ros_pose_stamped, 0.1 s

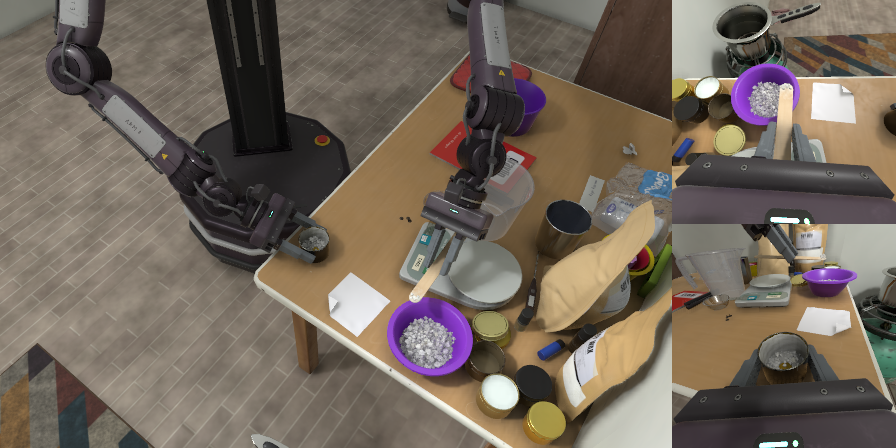R 506 92 27, 42 82 -37, 89 -46 0, 62. L 649 299 113, 50 -39 -77, -72 -68 -13, 22. Camera 1148 33 918, -61 10 -79, 16 99 0
right_pose: {position: {x: 0.5058, y: 0.0918, z: 0.0267}, orientation: {x: -0.707, y: -0.433, z: -0.478, w: 0.291}}
right_gripper: {position: 0.0616}
left_pose: {position: {x: 0.6489, y: 0.2994, z: 0.1128}, orientation: {x: 0.856, y: -0.392, z: 0.330, w: 0.077}}
left_gripper: {position: 0.0223}

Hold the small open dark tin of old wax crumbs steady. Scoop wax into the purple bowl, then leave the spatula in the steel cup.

right_pose: {position: {x: 0.5060, y: 0.0917, z: 0.0265}, orientation: {x: -0.707, y: -0.432, z: -0.478, w: 0.291}}
right_gripper: {position: 0.0560}
left_pose: {position: {x: 0.6681, y: 0.3109, z: 0.1031}, orientation: {x: 0.885, y: -0.357, z: 0.296, w: 0.036}}
left_gripper: {position: 0.0000}
